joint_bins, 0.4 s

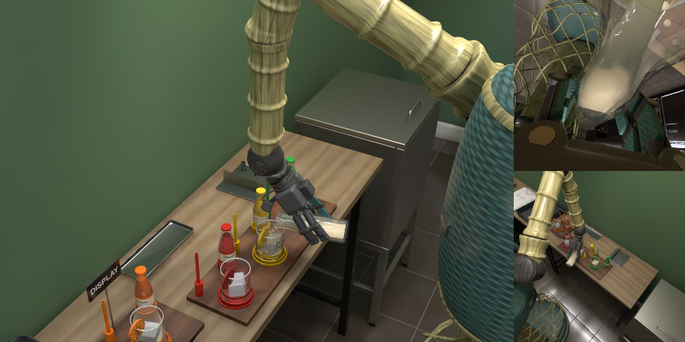R joints 127 -1 -9 126 12 -39 -11, 418 -270 965, -59 8 -81, -13 -99 0, 57. Torso joints 792. Base. Camera 463 911 1946, 8 -82 -57, -100 -9 0

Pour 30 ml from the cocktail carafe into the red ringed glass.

129 130 130 134 130 147 127 106 128 128 128 128
